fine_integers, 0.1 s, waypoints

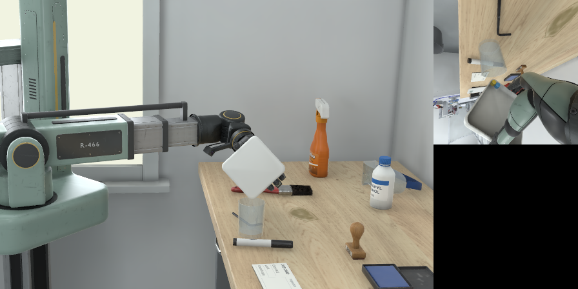R 484 330 166, 56 -79 25, 68 26 -69, 96, tips 15 -15 122, 21 107 123, 4 107 124, -13 106 121. Camera 1401 -981 655, -60 76 -27, 78 62 3
48429,33022,16618,1252,14744,-14563,9600,1453,-1541,12180,2115,10745,12332,383,10651,12435,-1280,10611,12144

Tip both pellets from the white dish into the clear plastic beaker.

47114,34708,15816,617,11356,-15445,9317,1420,858,12693,2105,9310,12715,378,10107,12518,-1273,10150,12249
